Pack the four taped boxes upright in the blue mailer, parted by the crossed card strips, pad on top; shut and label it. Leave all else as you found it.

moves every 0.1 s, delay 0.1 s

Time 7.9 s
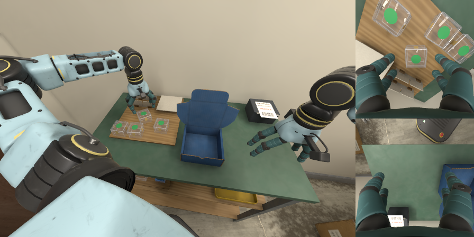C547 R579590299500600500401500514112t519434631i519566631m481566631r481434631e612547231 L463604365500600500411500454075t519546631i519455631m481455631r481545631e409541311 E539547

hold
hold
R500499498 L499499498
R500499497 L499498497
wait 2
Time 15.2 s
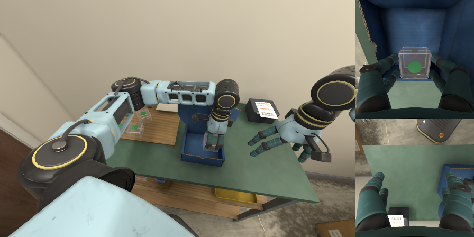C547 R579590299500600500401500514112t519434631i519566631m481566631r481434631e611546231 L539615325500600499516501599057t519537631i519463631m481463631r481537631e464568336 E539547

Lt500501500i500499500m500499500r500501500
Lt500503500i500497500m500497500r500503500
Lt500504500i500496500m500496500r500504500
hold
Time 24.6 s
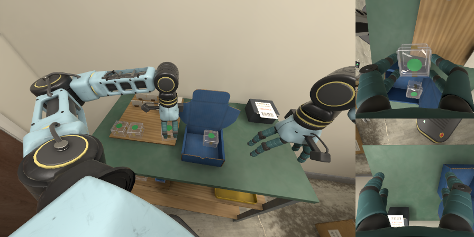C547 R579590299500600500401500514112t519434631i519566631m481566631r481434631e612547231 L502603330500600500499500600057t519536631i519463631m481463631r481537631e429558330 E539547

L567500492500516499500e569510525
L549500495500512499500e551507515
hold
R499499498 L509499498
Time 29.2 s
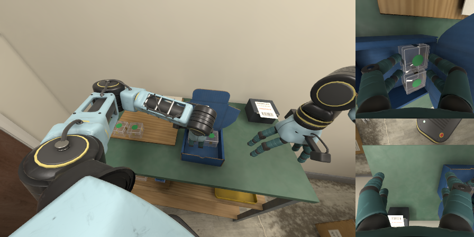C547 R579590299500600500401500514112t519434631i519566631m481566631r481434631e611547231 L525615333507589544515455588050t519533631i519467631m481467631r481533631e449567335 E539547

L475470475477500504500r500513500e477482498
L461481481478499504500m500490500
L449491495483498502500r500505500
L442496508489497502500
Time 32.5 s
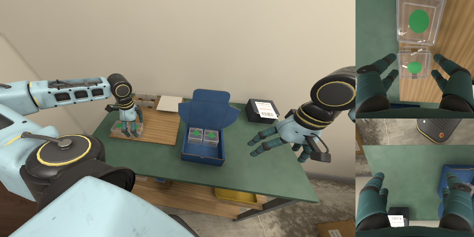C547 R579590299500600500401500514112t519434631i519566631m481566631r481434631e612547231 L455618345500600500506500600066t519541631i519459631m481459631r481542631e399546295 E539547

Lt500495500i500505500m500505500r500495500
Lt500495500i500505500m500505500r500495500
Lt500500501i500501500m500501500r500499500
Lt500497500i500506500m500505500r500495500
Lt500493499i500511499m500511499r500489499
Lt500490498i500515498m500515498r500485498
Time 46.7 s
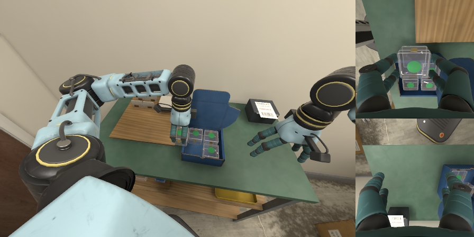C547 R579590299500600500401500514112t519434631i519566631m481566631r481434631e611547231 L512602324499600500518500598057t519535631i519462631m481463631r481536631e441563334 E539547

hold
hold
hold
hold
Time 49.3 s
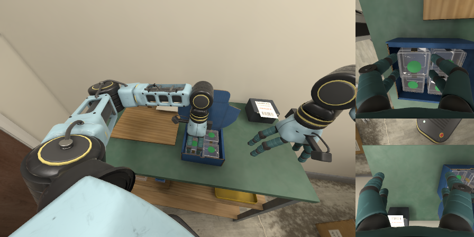C547 R579589299500600500401500514112t519434631i519566631m481566631r481434631e611546231 L521614321498599490518510598061t519537631i519460631m481461631r481538631e446568335 E539547

Lr500502500
L500499499t500502500i500501500m500499500
hold
L500498499r500501500
L500491499
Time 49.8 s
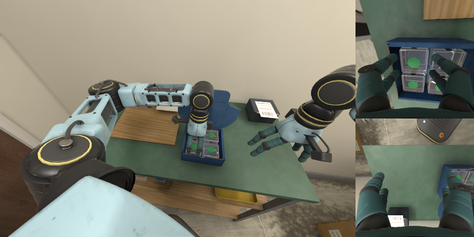C547 R579589299500600500401500514112t519434631i519566631m481566631r481434631e611546231 L521614321498599490518511598064t519540631i519460631m481460631r481539631e447568335 E539547

L501483500501500500500m500501500
L506473504506500499500
L511468508510500498500
L511474507510499498500
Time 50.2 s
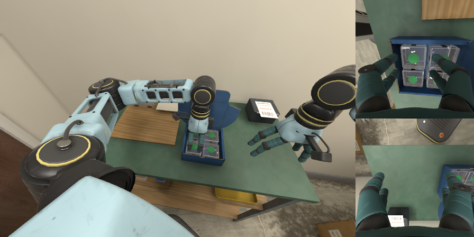C547 R579589299500600500401500514112t519434631i519566631m481566631r481434631e611546231 L523607322499600495518506598064t519540631i519460631m481460631r481540631e449566336 E539547

hold
hold
L500498499
hold
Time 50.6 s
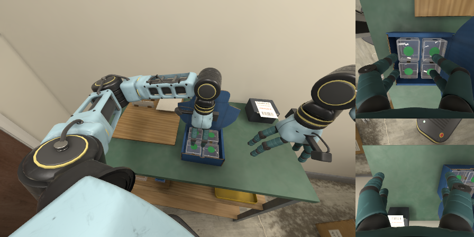C547 R579589299500600500401500514112t519434631i519566631m481566631r481434631e611546231 L524603324500600500517500599064t519540631i519460631m481460631r481540631e451564336 E539547

hold
Rt500512500i500488500m500488500r500512500 L479501503t500488500i500512500m500512500r500488500
L458502507
Rt500511499i500489499m500489499r500511499 L440502511t500488500i500512500m500512500r500488500
Rt500510499i500490499m500490499r500510499 L434502512t500488500i500512500m500512500r500488500
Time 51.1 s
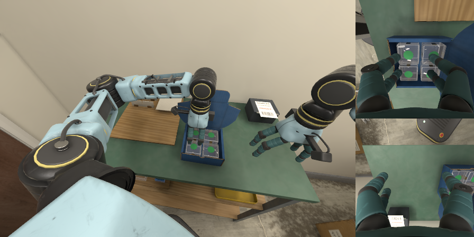C547 R578589299500600500401500514098t519444632i519557632m481557632r481443632e611546231 L519604325500600500517500599047t519531631i519468631m481468631r481532631e444564335 E539547

Rt500502500i500497500m500497500r500503500 L434502512t500489500i500512500m500512500r500488500
Rt500513501i500481501m500481501r500519501 L436503513500499501500t500498499i500505499m500505499r500496499
Rt500504501i500495501m500495501r500505501 L440503518t500494498i500510497m500510497r500490497
Rt500514499i500480499m500480499r500520499 L445502525t500499500i500502500m500502500r500498500
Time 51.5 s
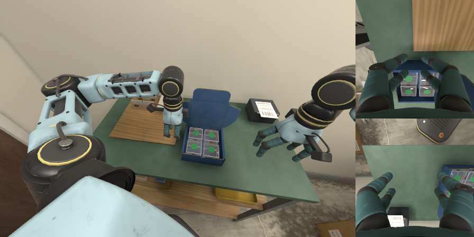C547 R579589299500600500401500514072t519456632i519543632m481543632r481457632e612547231 L496605330501600500517500599024t519520630i519480631m481480631r481520631e417556321 E539547

Rt500498499i500503499m500503499r500497499 L452502535t500496500i500506499m500506499r500494499
L458501543t500494499i500508498m500508498r500492498
L464502551500499501500t500500501i500500501m500501500r500500501
L468502555t500498499i500504499m500504499r500496499
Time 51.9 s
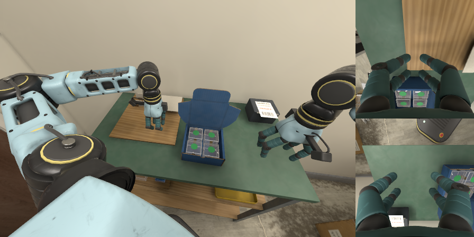C547 R579589299500600500401500514070t519456631i519542631m481542631r481458631e612547231 L480606342501600499516501599011t519514630i519488629m481488629r481513629e409551313 E539547

Ri500502500m500502500r500498500 L470502558t500503501i500495502m500495502r500504502
L471501558
L471501558t500502501
L471501558
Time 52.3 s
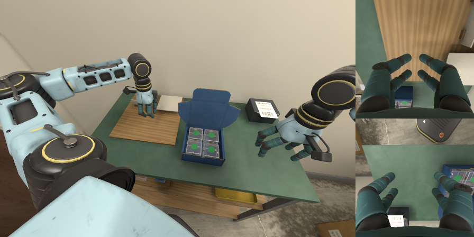C547 R579589299500600500401500514073t519455631i519545631m481545631r481455631e612547231 L471607359500600499515501599015t519517630i519485631m481485630r481515630e409551313 E539547

L471502559502499500500
L471502559r500501500
L472502559e523511522
L474501555e528511524
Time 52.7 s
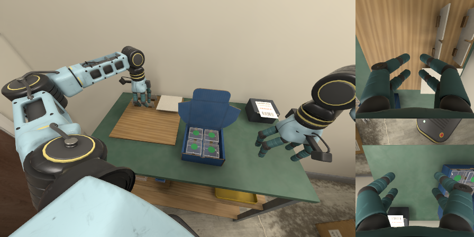C547 R579589299500600500401500514073t519455631i519545631m481545631r481455631e612546231 L459607381501600499515501599018t519517631i519483631m481483631r481517631e415555320 E539547

L481501539e522507518
Le514504511
L498499506
hold
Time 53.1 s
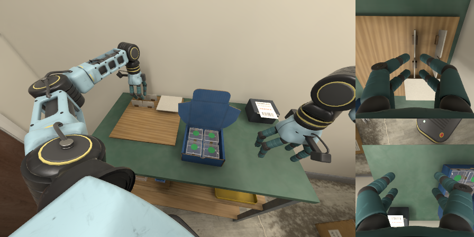C547 R579590299500600500401500514073t519455631i519545631m481545631r481455631e612547230 L453608393501600499515501599018t519517631i519483631m481483631r481517631e420557323 E539547

L501499499501499501500
hold
hold
L501499499500500500500
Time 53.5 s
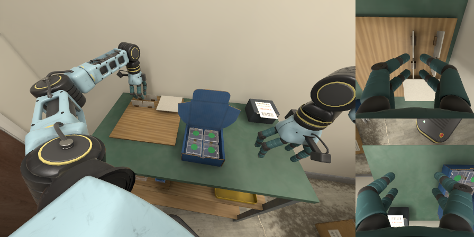C547 R579590299500600500401500514073t519455631i519545631m481545631r481455631e612547231 L453609394500600500514500599018t519517631i519483631m481483631r481517631e421558324 E539547

hold
hold
Rt500505500i500496500m500496500r500504500 L501506496500501500500
L502514495500502500500
Rt500502500i500498500m500498500r500502500 L502520495
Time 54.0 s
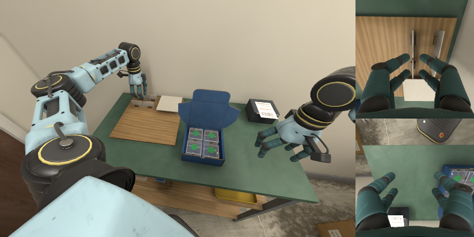C547 R579590299500600500401500514070t519458631i519543631m481543631r481457631e612547231 L454610393500600500515500599018t519517631i519483631m481483631r481517631e421558324 E539547

Rt500505500i500492500m500492500r500508500 L502521496
Rt500502500i500498500m500498500r500502500 L501518497
Rt500506500i500492500m500492500r500508500 L501514498
Rt500498500i500502500m500502500r500498500 L500508498
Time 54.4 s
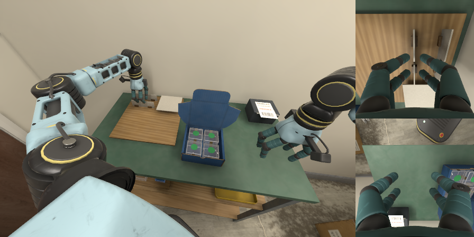C547 R579590299500600500401500514061t519461631i519538631m481538631r481462631e612547231 L454616393500600500516500599018t519517631i519483631m481483631r481517631e420559324 E539547

hold
Rt500497500
Lt500496500i500505500m500505500r500495500
hold
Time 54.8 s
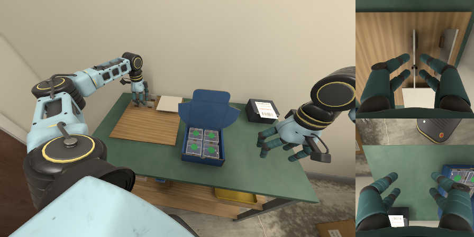C547 R579590299500600500401500514063t519460631i519540631m481540631r481460631e612547231 L454618393500600500516500599018t519517631i519483631m481483631r481517631e420559324 E539547

Lt500496500i500505500m500505500r500495500
Lt500496500i500505500m500505500r500495500
Lt500496500i500505500m500505500r500495500
Lt500496500i500505500m500505500r500495500
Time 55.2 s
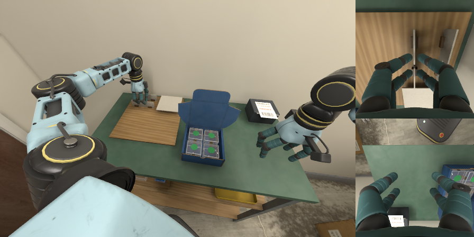C547 R579590299500600500401500514064t519460631i519540631m481540631r481460631e612547231 L454618393500600500516500599008t519512631i519489631m481489631r481511631e420559324 E539547

Lt500496500i500505500m500505500r500495500
Lt500496500i500501500m500501500r500500499
Lt500499500i500503499m500503499r500497499
Lt500497498i500508496m500508496r500492496
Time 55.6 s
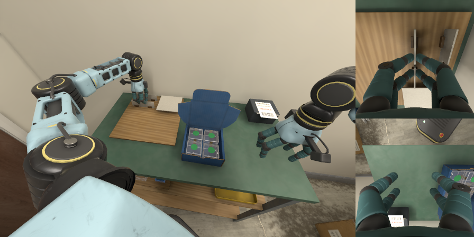C547 R579590299500600500401500514064t519460631i519540631m481540631r481460631e612547231 L454618393500600500516500599000t519508631i519491632m481492632r481509631e420559324 E539547

Lt500494496i500513493m500513493r500487494
Lt500492496i500514493m500514493r500486493
Li500513494m500513494r500486494
Lt500493497m500512494
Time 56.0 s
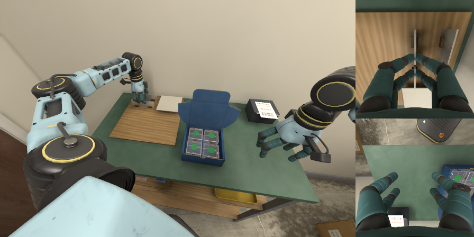C547 R579590299500600500401500514064t519460631i519540631m481540631r481460631e612547231 L454618393500600500516500599000t519508630i519493631m481494631r481508631e420559324 E539547

hold
Lr500487494
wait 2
Rt500512500i500489500m500489500r500511500 L500478499
L502458497
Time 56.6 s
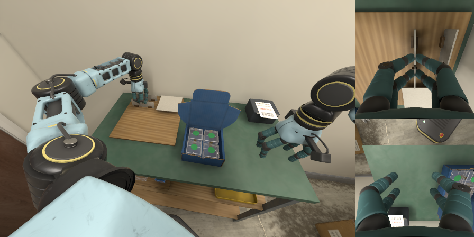C547 R579590299500600500401500514063t519461631i519540631m481540631r481460631e612547231 L454618393500600500516500599000t519508630i519493631m481493631r481508631e420559324 E539547

Rt500512500i500488500m500488500r500512500 L508451488
Rt500512500i500488500m500488500r500512500 L516460476
Rt500508500 L525476462
Rt500504499i500493498m500493498r500507498 L532488452
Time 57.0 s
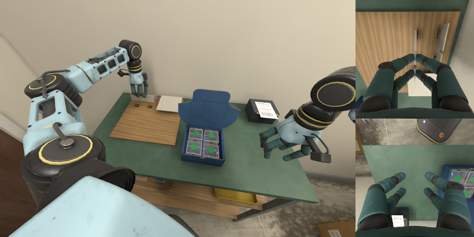C547 R579590299500600500401500514029t519479631i519524632m481524632r481476632e612547231 L458603387500600500516500599000t519508630i519493631m481493631r481508631e418556322 E539547

Rt500503500i500495500m500495500r500505500 L537496445
Rt500503500i500496499m500496499r500504499 L539499443
Rt500505499i500492498m500492498r500508498 L539500442
Rt500501500i500498500m500498500r500502500 L539500442499501499500
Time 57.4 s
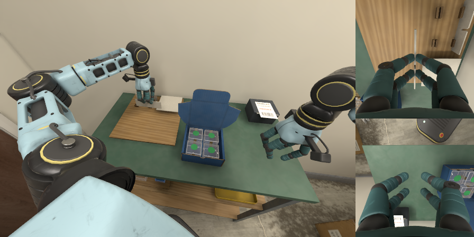C547 R579590299500600500401500514019t519482631i519518630m481518630r481482630e612547231 L471602370500600501516499599000t519508630i519493631m481493631r481508631e414554318 E539547

Rt500503499i500494499m500494499r500506499 L539501441
Rt500499501i500502501m500502501r500498501 L539501441
L540500442
L541500443
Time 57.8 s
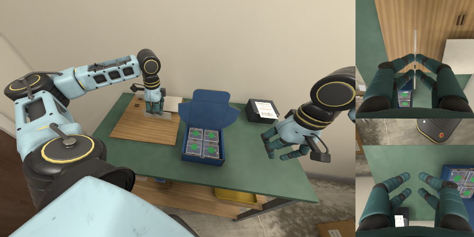C547 R579590299500600500401500514016t519483631i519516630m481516630r481484630e612547231 L482603353500600501517499599000t519508630i519493631m481493631r481508631e414554318 E539547

L544500448e524511521
L548500454e535512526
L554500464499501500500e547515531
L559500471e558516532
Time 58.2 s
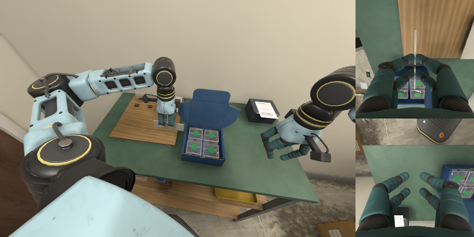C547 R579590299500600500401500514019t519482631i519518631m481518631r481482631e612547231 L499602336500600500517500599000t519508630i519493631m481493631r481508631e424558327 E539547

L563500478e564519529
L565500481e568516524
L566500483
L563500484
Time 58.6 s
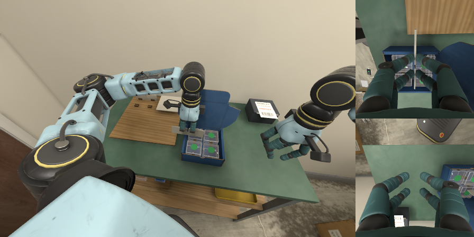C547 R579590299500600500401500514019t519482631i519518631m481518631r481482631e611547231 L520603330499600500518501598000t519508630i519493631m481493631r481508631e446563335 E539547

L546500488
hold
L508499497
hold
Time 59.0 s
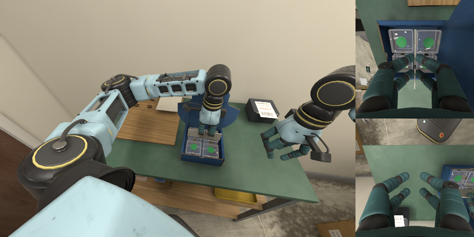C547 R578590299500600500401500514019t519482631i519518631m481518631r481482631e611547231 L531603327499600500517500598000t519508630i519493631m481493631r481508631e457565337 E539547

hold
hold
hold
L500508499
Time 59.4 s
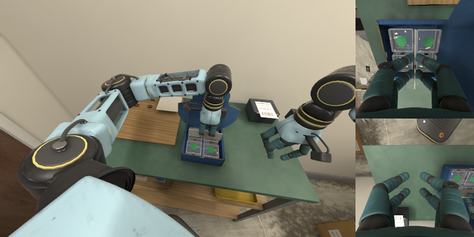C547 R579590299500600500401500514019t519482631i519518631m481518631r481482631e611547231 L531603327500600500518500598000t519508630i519493631m481493631r481508631e458565337 E539547

L499516498
L499518498
L499515499
L500510499
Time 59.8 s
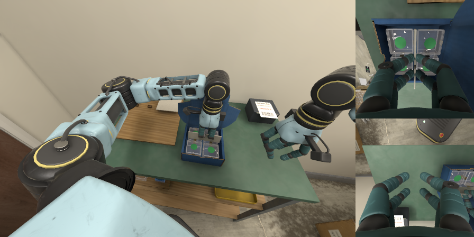C547 R579590299500600500401500514019t519482631i519518631m481518631r481482631e611547231 L531608327500600500518500598000t519508630i519493631m481493631r481508631e457567336 E539547

L500509499
L500511499
L500513499
L499514499
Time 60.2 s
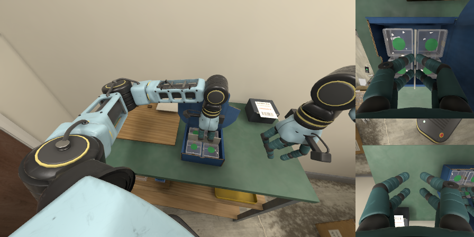C547 R579590299500600500401500514019t519482631i519518631m481518631r481482631e611547231 L531612327500600500518500598000t519508630i519493631m481493631r481508631e456568336 E539547

L499514499
L499510499
L500505498
hold
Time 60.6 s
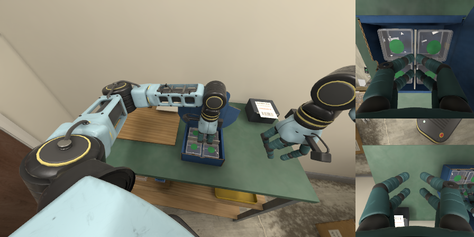C547 R579590299500600500401500514019t519482631i519518631m481518631r481482631e611547231 L531615327500600500518500598000t519508630i519493631m481493631r481508631e456569336 E539547

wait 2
Lt500495498i500509496m500509496r500489495
Lt500498500i500503499m500503499r500496499
Lt500501500i500499500m500499500r500501500
Lt500503500i500497500m500497500r500503500
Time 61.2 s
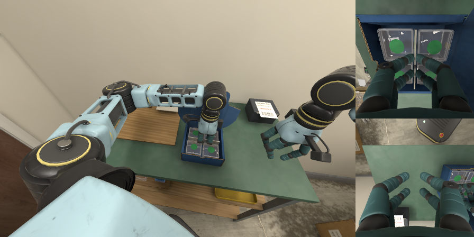C547 R579590299500600500401500514019t519482631i519518631m481518631r481482631e611547231 L531615327500600500518500598000t519508631i519493631m481492631r481508631e456570336 E539547

Lt500505500i500495500m500495500r500505500
Lt500506500i500493500m500493500r500507500
Lt500504500i500495500m500495500r500505500
hold
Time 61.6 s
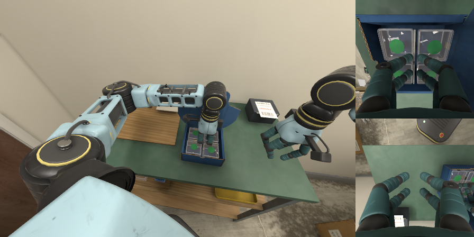C547 R579590299500600500401500514019t519482631i519518631m481518631r481482631e611547231 L531615327500600500518500598011t519514631i519487631m481487631r481514631e456570336 E539547

hold
hold
hold
L495483494500498500500t500502500i500498500m500498500r500502500
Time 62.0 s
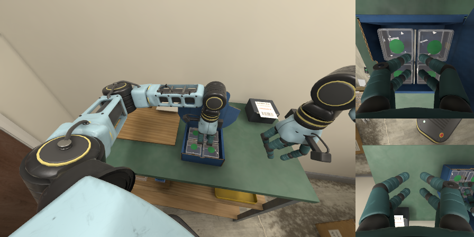C547 R579590299500600500401500514019t519482631i519518631m481518631r481482631e611547231 L531615327500600500518500598013t519515631i519485631m481485631r481515631e456570336 E539547

L488468491500494500500
L471468494500481500500i500498500
L455480500500468500500
L441493506500457500500
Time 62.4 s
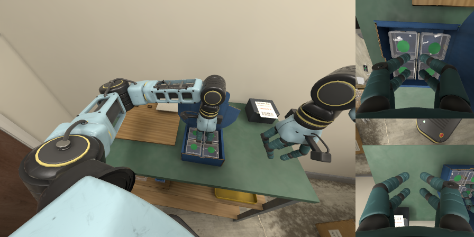C547 R578590299500600500401500514019t519482631i519518631m481518631r481482631e611547231 L528608325500600500511500599017t519517631i519484631m481484631r481517631e453567336 E539547

L435499509500452500500
L433501510499450501500
L435501513499450501500
L442501522499450501500
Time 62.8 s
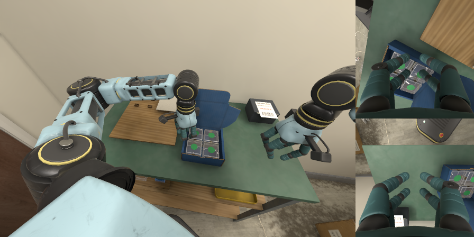C547 R579590299500600500401500514019t519482631i519518631m481518631r481482631e612547231 L508607328501600500461500592018t519517631i519483631m481483631r481517631e432563331 E539547

L451501534500450501500
L460501546500450501500
L466500554500450501500
L469500558500450501500
